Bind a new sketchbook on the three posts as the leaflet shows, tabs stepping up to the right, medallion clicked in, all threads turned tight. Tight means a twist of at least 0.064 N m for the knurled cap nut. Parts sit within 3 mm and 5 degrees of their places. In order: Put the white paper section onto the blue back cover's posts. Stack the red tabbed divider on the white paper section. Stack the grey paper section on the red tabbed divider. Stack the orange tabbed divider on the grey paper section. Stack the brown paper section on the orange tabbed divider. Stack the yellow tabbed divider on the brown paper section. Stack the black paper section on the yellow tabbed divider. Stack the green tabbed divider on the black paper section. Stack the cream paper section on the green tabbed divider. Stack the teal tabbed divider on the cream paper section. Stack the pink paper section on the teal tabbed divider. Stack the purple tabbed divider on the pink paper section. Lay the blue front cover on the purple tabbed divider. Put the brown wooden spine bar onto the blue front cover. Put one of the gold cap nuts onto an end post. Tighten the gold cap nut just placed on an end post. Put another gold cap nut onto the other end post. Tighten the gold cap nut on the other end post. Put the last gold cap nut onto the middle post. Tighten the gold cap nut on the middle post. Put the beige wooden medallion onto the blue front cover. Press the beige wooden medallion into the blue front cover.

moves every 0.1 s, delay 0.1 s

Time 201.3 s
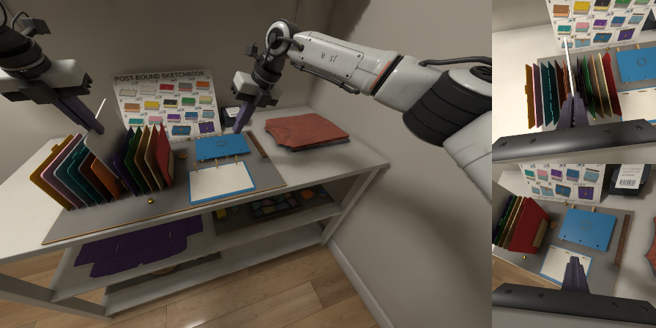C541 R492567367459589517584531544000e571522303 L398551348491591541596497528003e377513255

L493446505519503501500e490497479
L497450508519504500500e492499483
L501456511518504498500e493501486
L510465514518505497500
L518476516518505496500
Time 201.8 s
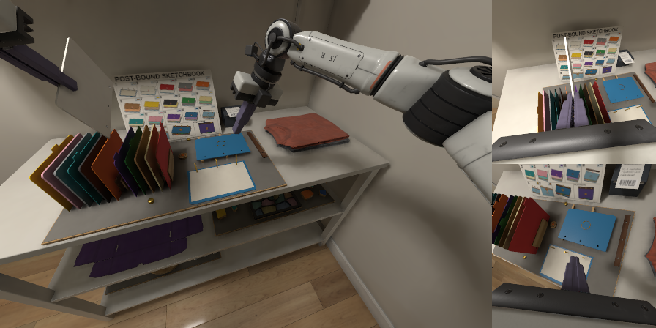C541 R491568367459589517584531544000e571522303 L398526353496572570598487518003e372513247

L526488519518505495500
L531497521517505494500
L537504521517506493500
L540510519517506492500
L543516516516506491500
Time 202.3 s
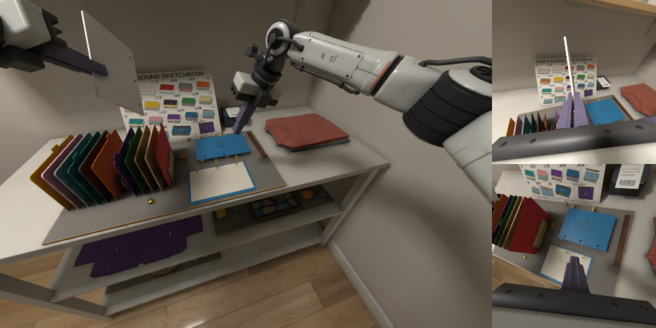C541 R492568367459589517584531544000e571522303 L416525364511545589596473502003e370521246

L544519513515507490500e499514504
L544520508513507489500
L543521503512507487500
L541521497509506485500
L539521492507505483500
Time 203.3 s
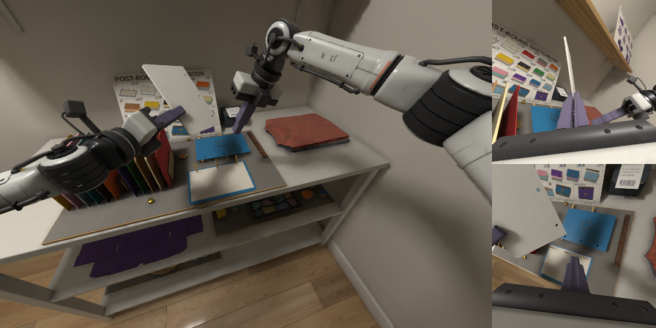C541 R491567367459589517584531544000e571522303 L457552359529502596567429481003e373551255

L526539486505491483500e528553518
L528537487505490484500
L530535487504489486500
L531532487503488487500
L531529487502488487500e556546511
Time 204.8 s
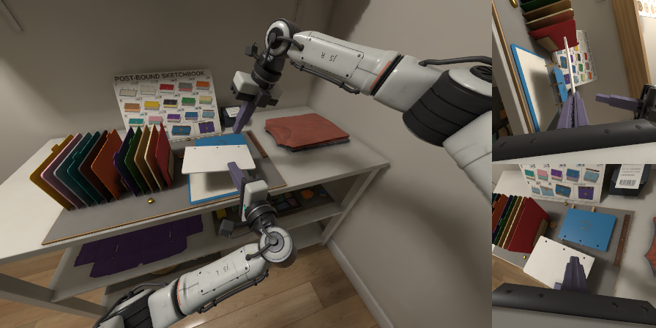C541 R492567367459589517584531544000e571522303 L488584343456508589503401511003e452604257

L500509499497493493500
L501511500
L500509500
L499505500
L500502500
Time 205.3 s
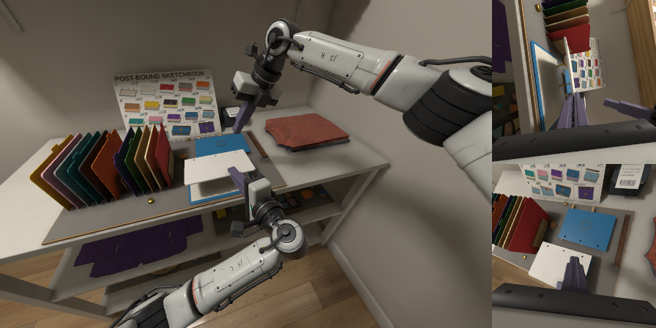C541 R491567367459589517584531544000e571522303 L488589343451514586496401513003e456604256

L501501500
hold
L500500500
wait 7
L500501500
L500503499
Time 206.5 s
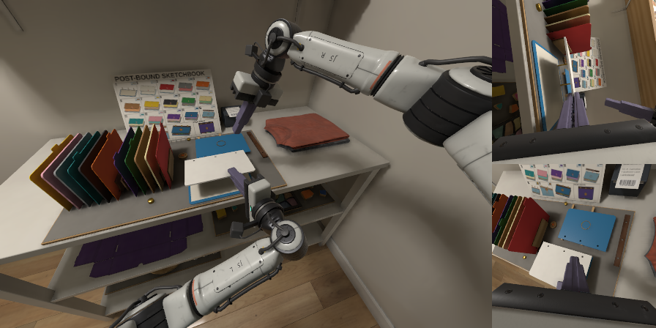C541 R492567367459589517584531544000e571522303 L488589343451514586496401513003e456604256

L500504499500501500500
L500503499
hold
L500501499
L500501499
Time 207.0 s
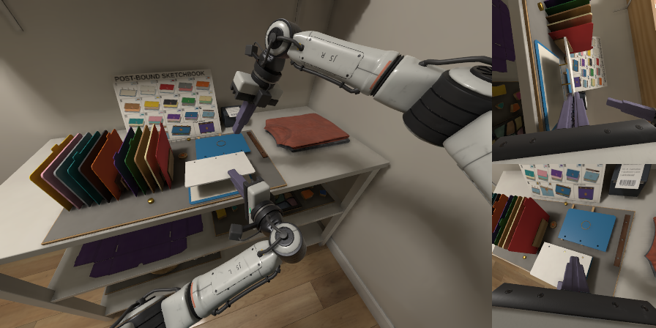C541 R492567367459589517584531544000e571522303 L488591343452514587496401514003e456605255

L500501499
L500502500
L500503501
L500504501
L499504500
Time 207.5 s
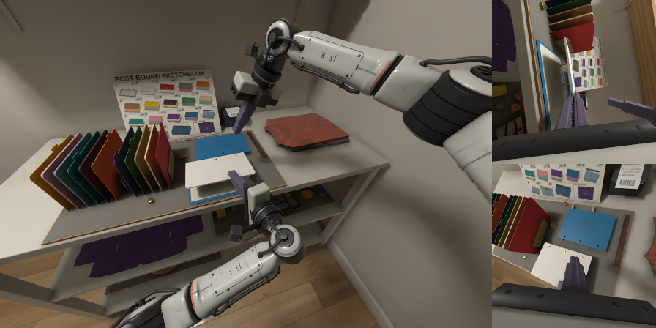C541 R492567367459589517584531544000e571522303 L488592343452514587496401514003e455605254

L500503500
L500501500
hold
hold
L500505500
L500510500
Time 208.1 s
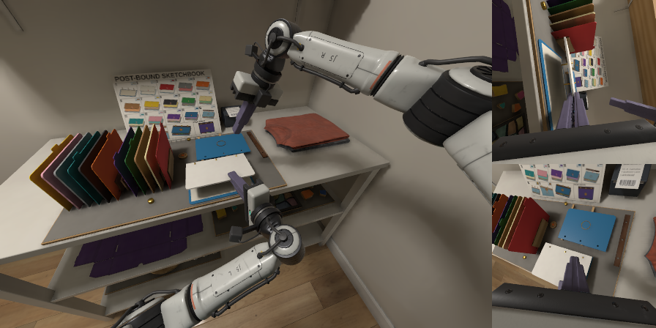C541 R492567367459589517584531544000e571522303 L488593343452514587496401514003e455605254

L500511500
L500511500
L500511500
L500510500500500500513
L500506500
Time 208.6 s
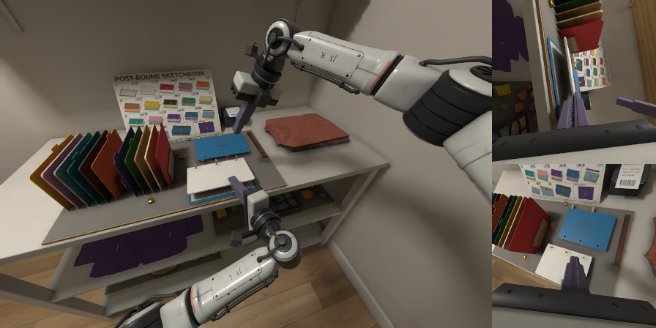C541 R492567367459589517584531544000e571522303 L488599343452514587496401513003e455606252

hold
hold
L500500500
hold
hold
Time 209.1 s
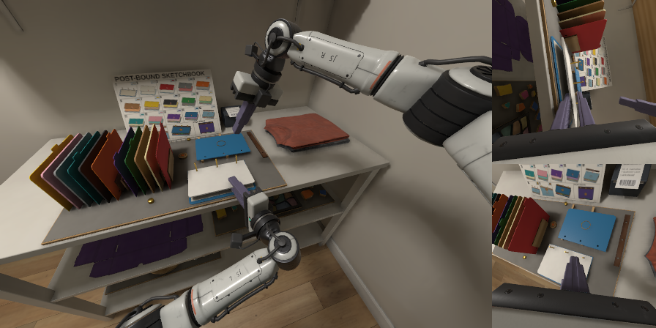C541 R492567367459589517584531544000e571522303 L488600343452514587496401514016e455606252

hold
L504500494e501499501
L507499488e502500500
L508499485e501500501
L508500484e500498503
L506498485e501499502
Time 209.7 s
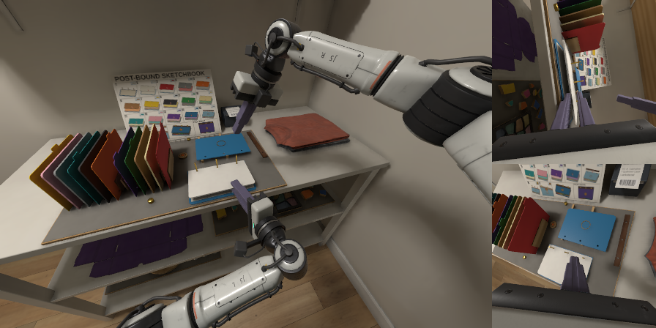C541 R492567367459589517584531544000e571522303 L491600337452514587496401514016e455606253

L503496487e502501497
L500492490e502504492
L496489493500501501500e500506487
L491488494499507504500e486511480
L487489494499513506500e468512481
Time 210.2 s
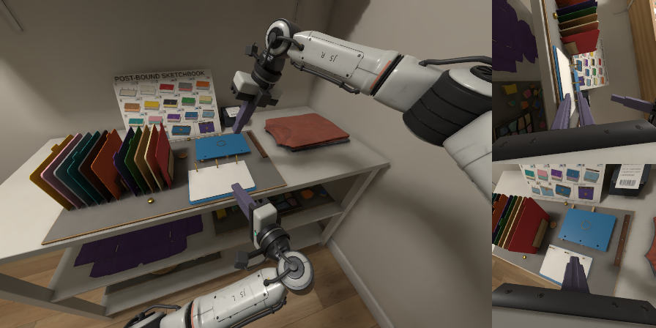C541 R491567367459589517584531544000e571522303 L490596331456514589499401515016e453609247

L483490494499516507500
L480492497498517508500
L476494501498517508500
L473495505498517508500
L472496511497517508500
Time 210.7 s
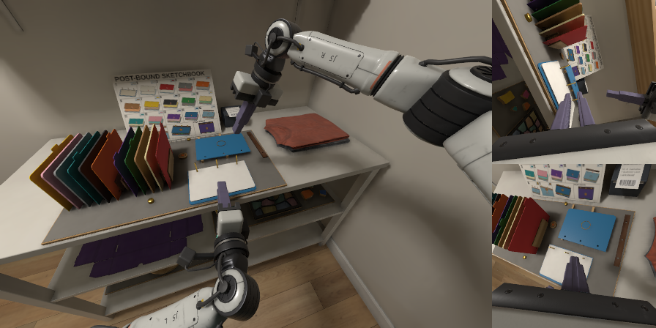C541 R492567367459589517584531544000e571522303 L479592331484513598518403516016e423610242

L471497516495516509500e435474504
L472499520494515509500e438467507
L473500522493515508500e443462507
L476501522491515508500e450459507
L480500521490514509500e459457509
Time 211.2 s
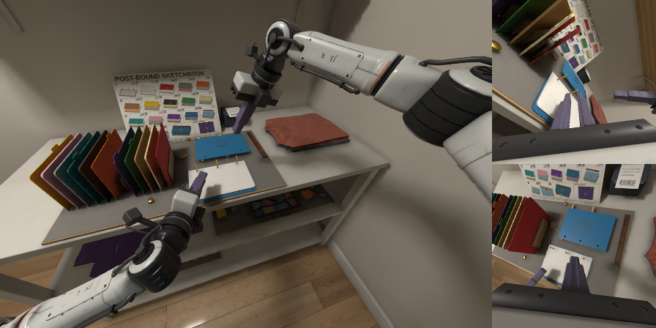C541 R492567367459589517584531544000e571522303 L464591341511525596538410519016e391591245

L485498520489513509500
L489497518488512509500
L494494514488511509500
L498491512487510510500
L500487509486509510500
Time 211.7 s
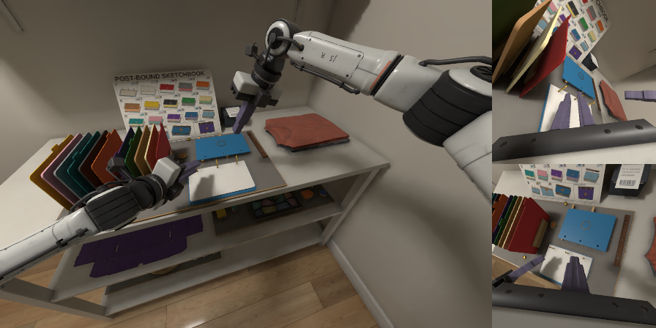C541 R492567367459589517584531544000e571522303 L459588350524548585559423527016e380571254

L501484507486509510500
L499480506486508511500
L496477505486508511500
L492475503486507511500
L486474502486506512500
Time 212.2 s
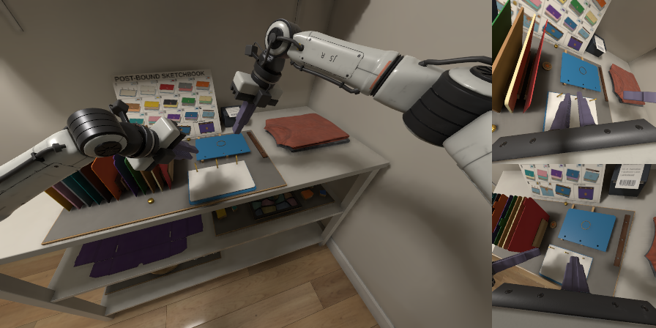C541 R492567367459589517584531544000e571522303 L456576354523572565577445534016e384556269

L482475501486506512500
L480477500486506512500e511465517
L477479499486506512500e509464513
L474481498486505512500
L473488496486505512500
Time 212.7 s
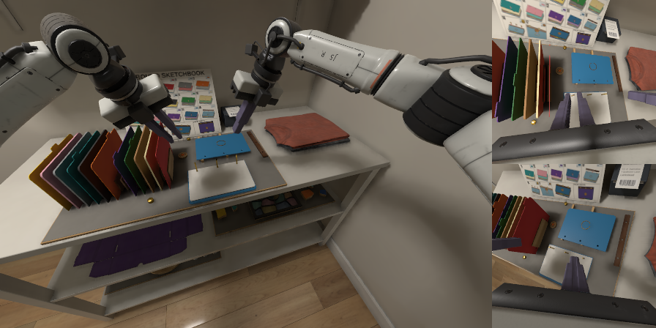C541 R492566367459590517584531544000e571521303 L445563353510591541590474535016e391537278

L473493495487505512500
L474498495487505512500e512477508
L479501496487505512500e511474505
L487501498492503508500e507482502
hold
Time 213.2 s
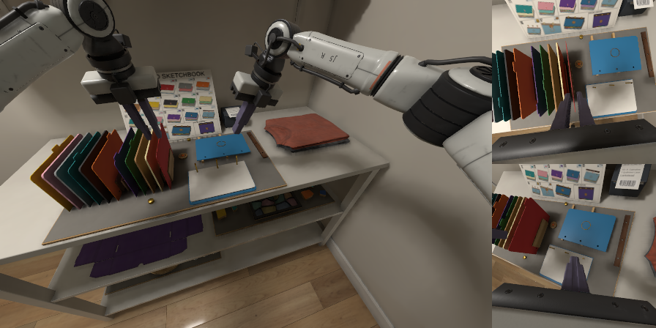C541 R491568367459589517584531544000e571522303 L433563351494598519596500529016e397527282

hold
hold
L498515508
L497531515
L497536514
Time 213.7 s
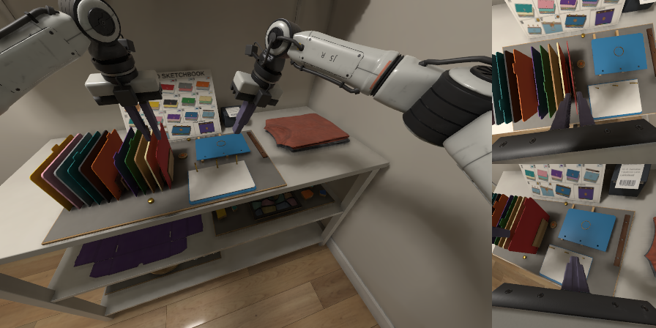C541 R492567367459589517584531544000e571522303 L432569354494598519596500530016e397530283

L498529508
L499516504
L500505501
hold
L500500500500500500484
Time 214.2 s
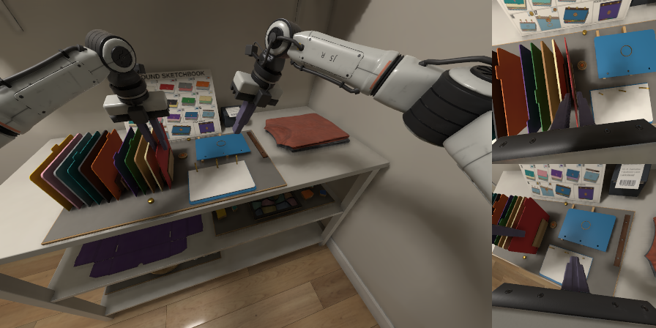C541 R492567367459589517584531544000e571522303 L431577357494598519596500530016e397534283

hold
hold
hold
hold
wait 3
L501489500502500500500
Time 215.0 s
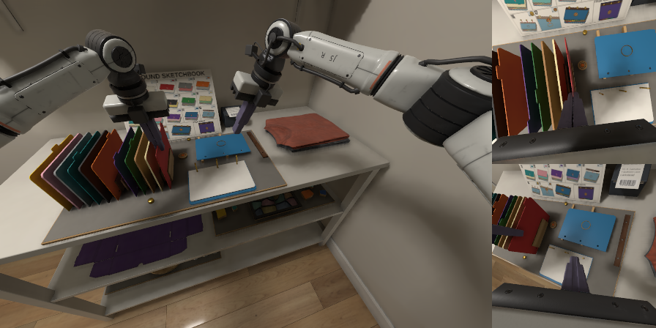C541 R492567367459589517584531544000e571522303 L431577357493598519596501530000e397533283

L500477501503500500500
L500463502507500501500
L500457503510499501500
L503461505513497497500e490487491
L506471506514496491500
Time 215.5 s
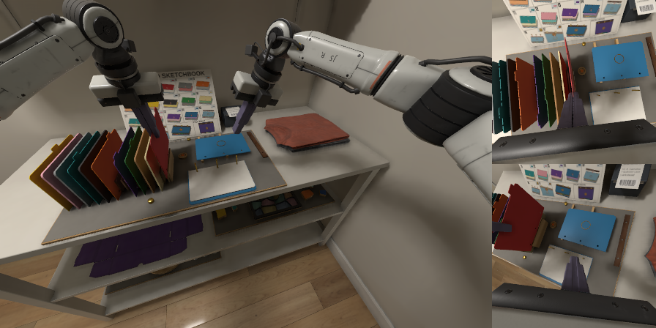C541 R492567367459589517584531544000e571522303 L431561358492595531595498530000e395527281

L507483507514495488500
L508491509514494488500
L510499510514494488500
L512504510514494488500
L515510510514494488500
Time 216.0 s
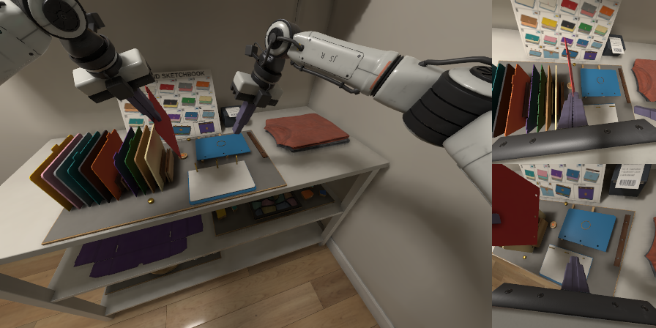C541 R492568367459589517584531544000e571522303 L436555362506583555588470536000e386533274

L518513510514494488500
L521517509514494488500
L525519509514494488500
L528522508513493488500
L530524507513493488500e504526500
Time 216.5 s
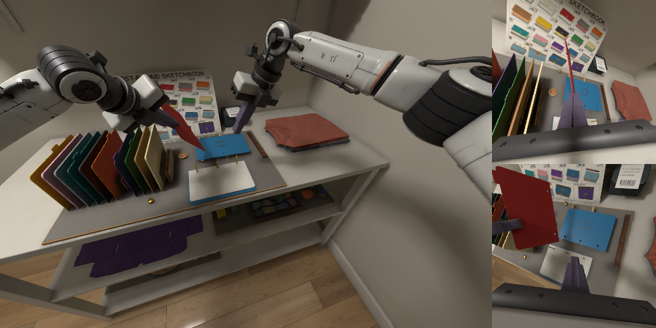C541 R492568367459589517584531544000e571522303 L447563368514563576574442534000e384547271

L529524507513492489500
L526523507513491489500
L520523506513490489500
L512522504513490489500
L508517500512489489500
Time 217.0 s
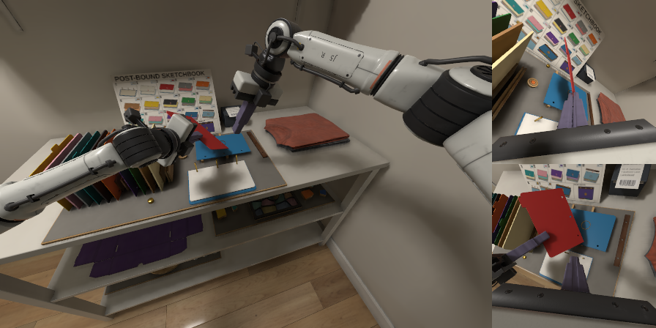C541 R492567367459589517584531544000e571521303 L461576371511540591554421528000e390565271

L508513495512488490500
L511510489511487490500
L516508483509486490500e530530502
L520504477508485491500e537527505
L524500472508485491500e545527505
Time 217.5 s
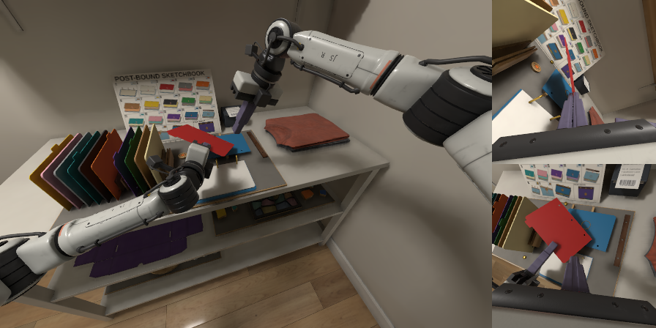C541 R492567367459589517584531544000e571521303 L468583365494521598531407522000e405582271

L527501469507484491500e554532499
L528503468506483492500e565538489
L528504469505483492500e569536481
L526504472504483491500e568527478
L521503477504483491500e564518477
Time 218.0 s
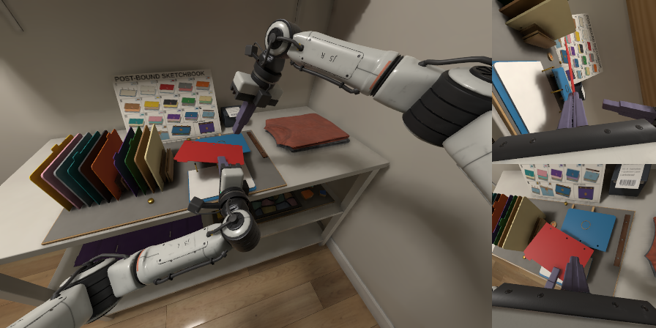C541 R492568367459590517584531544000e571522303 L483584348467513594509402517000e439600265

L516504482504485492500e555511476
L509508490502491495500e533507481
L503510496e512506487
L500509500e503505490
L500506501e502504492
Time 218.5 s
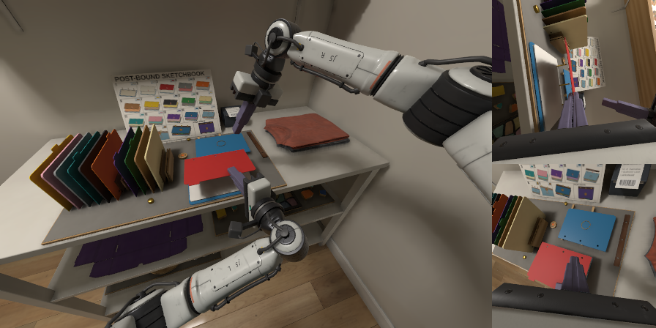C541 R492567367459589517584531544000e571521303 L488588342452514587496401514000e456604256

Le503503493
L500501500
hold
hold
hold
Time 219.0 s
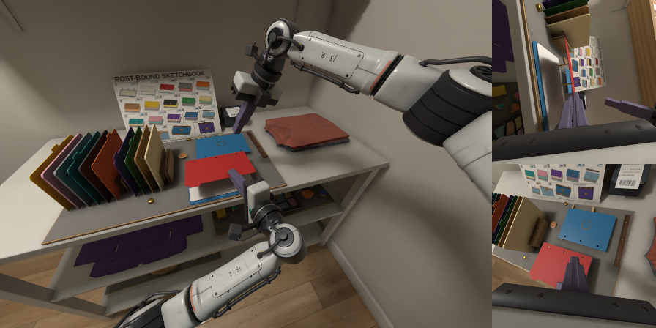C541 R492567367459589517584531544000e571522303 L488589342453514587496401514000e456605254

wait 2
L500502500
L501504500
L501504500
L500503500
L500502499
hold
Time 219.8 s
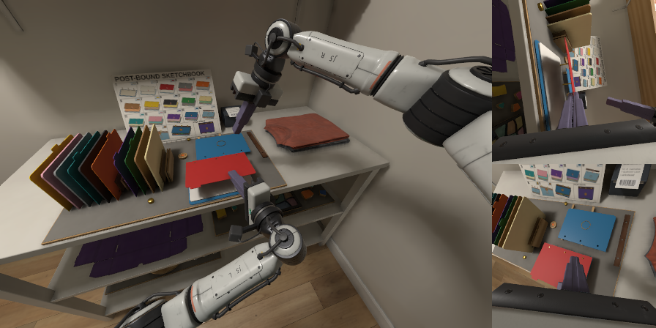C541 R492567367459589517584531544000e571522303 L489591342453514587496401514000e456605253

L500501499
L500501499
L500502500
L500502501
L500504501
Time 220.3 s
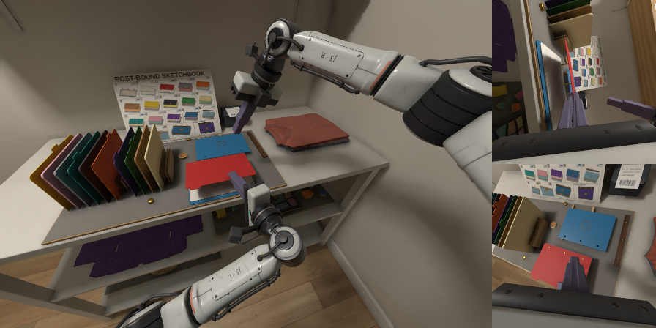C541 R492567367459589517584531544000e571522303 L489592342453514587496401514000e456606253

L500505500
hold
L500501500
hold
hold
L500504500
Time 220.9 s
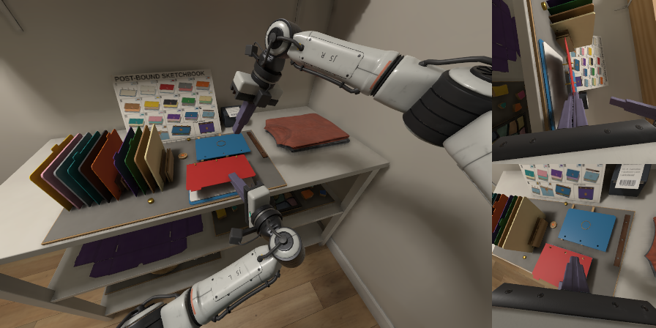C541 R492567367459589517584531544000e571522303 L489593342453514587496401514000e456606253

L500508500
L500510500
L500510500e496501501
L500510500e495500502
L500509500501500500516
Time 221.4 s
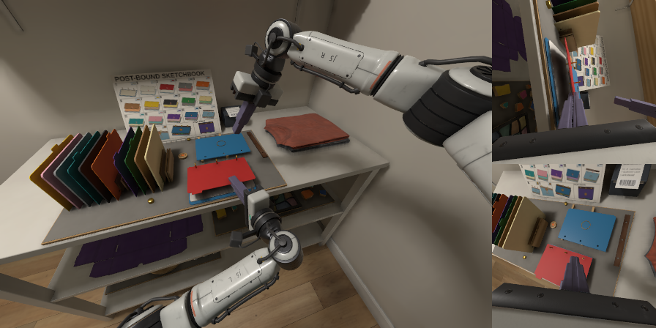C541 R492567367459589517584531544000e571521303 L488598342452514587496401514000e454606252

hold
L500502500
hold
hold
hold
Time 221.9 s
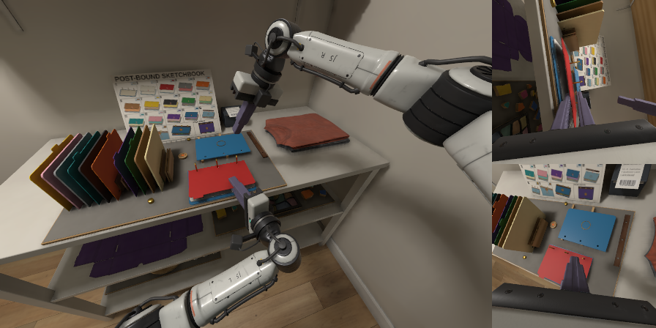C541 R492567367459589517584531544000e571522303 L489600342453513587496401513017e454606252

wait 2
L503499494
L507499488e501500500
L509499485e502500499
L507499484e503501496
L506499484
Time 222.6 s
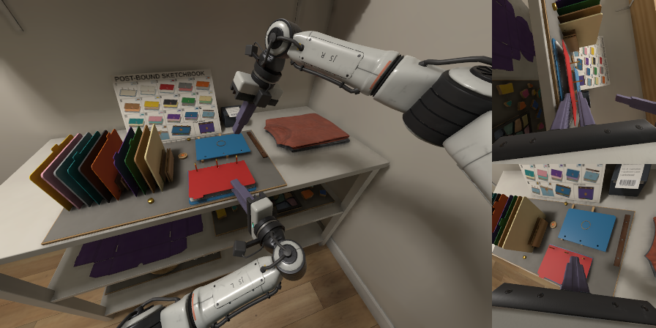C541 R492567367459589517584531544000e571522303 L491599337453513587496401513017e455607251

L503497487
L499493491e502504491
L496489494500501500500e500505488
L495486496501507503500e485507491
L494487498502513507500e469509490
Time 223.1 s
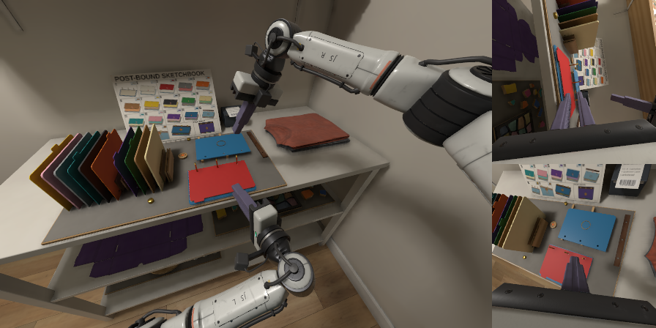C541 R491567367459589517584531544000e571522303 L492596331455513588497401513017e453609246

L492489501503516509500
L489490505503516509500
L486492512502517509500
L483494517501517509500
L480494521500516509500
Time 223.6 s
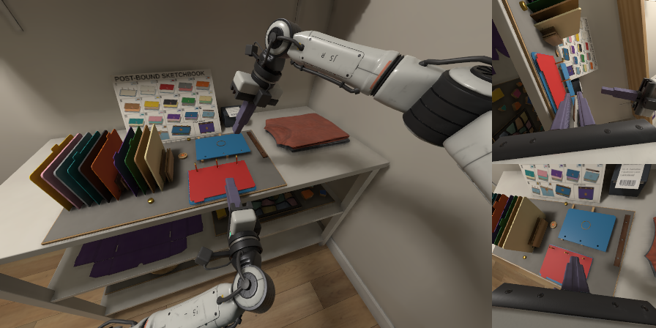C541 R492567367459589517584531544000e571522303 L486590334482504598516402507017e427609245

L477492524498516509500e440477511
L475488526496516509500e440469513
L473484527495515510500e443463513
L473481525494514511500e448457514
L474479522492513512500e452451513
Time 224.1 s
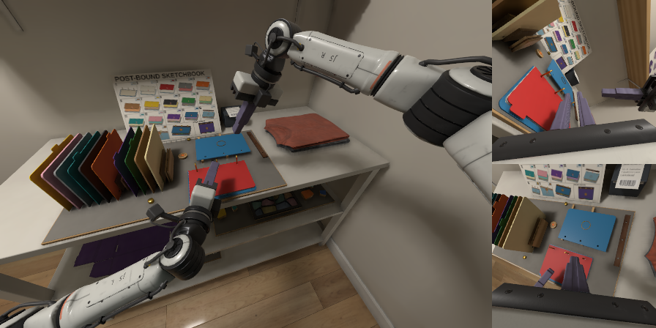C541 R492567367459589517584531544000e571522303 L472584348510510599536407506017e396592252

L474476518492512513500e458447511
L474475514492510513500e464447508
L473475510491508514500
L473474506490506515500
L470475504490505516500
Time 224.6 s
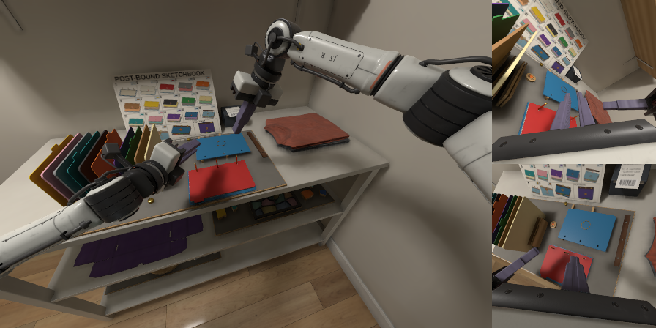C541 R492567367459589517584531544000e571522303 L457570356523529593560420510017e378564256

L467476502489504515500
L462477500487503514500
L458478497486503513500
L454482494485504512500
L451486491484504510500
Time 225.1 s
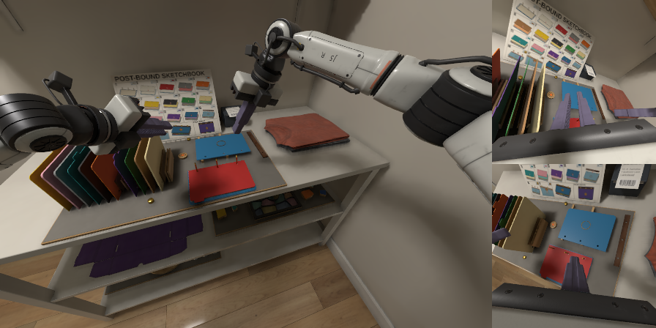C541 R491567367459589517584531544000e571522303 L437557356518555582579443521017e371545253

L450491488484504509500
L449496485484503510500
L448501483483503510500e497486497
L448505481483503509500e499488498
Re500500500 L448508480483503509500e499490498
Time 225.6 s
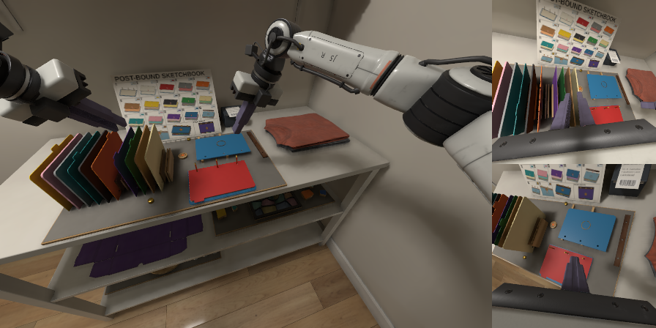C541 R491567367459589517584531544000e571521303 L408554348511579560589466529017e370538250

L449511479483502509500e500490499
L451512479483502509500e501491501
L456513479483502509500
L464514481483502510500
L473514485484502509500
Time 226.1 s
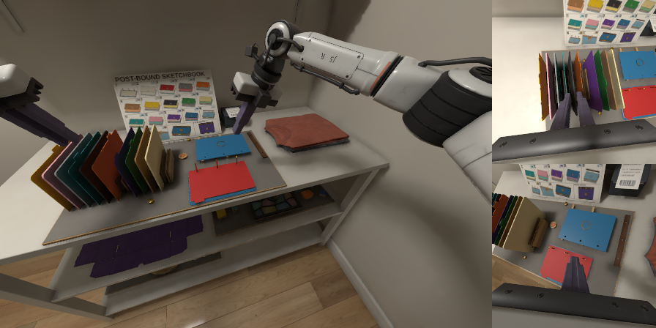C541 R491568367459589517584531544000e571522303 L382560337500595532594489531017e371534252

L485509492490501506500
L495503498
L499500500
hold
L500503502
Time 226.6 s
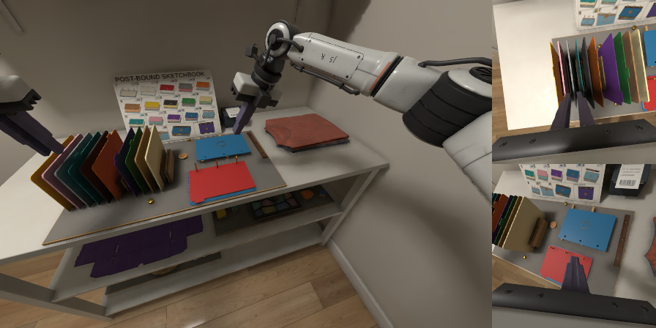C541 R492568367459589517584531544000e571522303 L377563333494598520595499530017e372533254

L498516508
L496529514
L496534513
L497529508
L498516503
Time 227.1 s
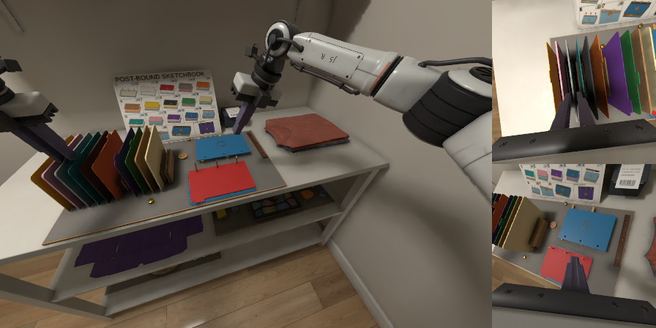C541 R492568367459589517584531544000e571522303 L376575338494598520595500530017e372538255

L499505501
hold
L500500500500500500484
hold
hold
hold
